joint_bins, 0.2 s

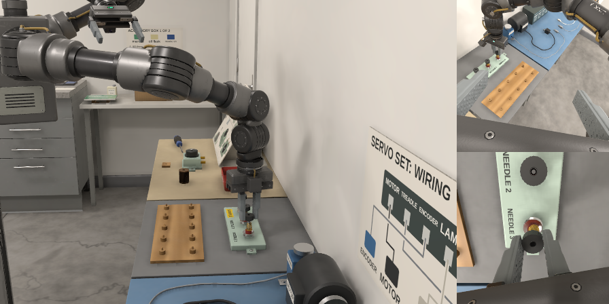R joints 88 44 -114 69 -65 7 -151, 573 -456 879, 0 0 -100, 100 -4 0, 25. L joints 113 11 -61 134 -64 -6 -32, 320 -107 1310, 16 -80 -58, -98 -20 0, 110. Torso joints 794. Camera 112 -1526 1389, 34 90 -28, 94 -35 1

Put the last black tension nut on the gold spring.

127 127 128 126 129 128 127 48 128 128 128 128 128 128 128 255 128
